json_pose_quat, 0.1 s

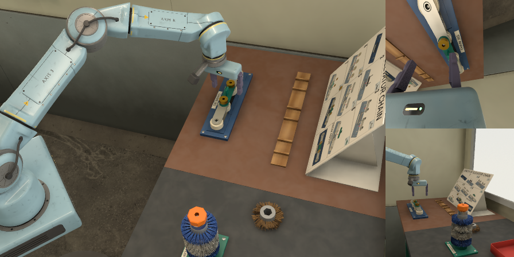R 708 36 126, -1 -2 -100, -52 85 -1, 72. Base. Camera 245 -832 1056, 26 61 -75, 87 -49 -10
{"arm": {"position": [0.708, 0.036, 0.126], "rotation": [0.007, 0.273, -0.962, 0.010], "gripper": 0.072}, "base": [0.000, 0.000, 0.000]}

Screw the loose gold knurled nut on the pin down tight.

{"arm": {"position": [0.699, 0.035, 0.145], "rotation": [0.020, 0.386, -0.922, 0.021]}}
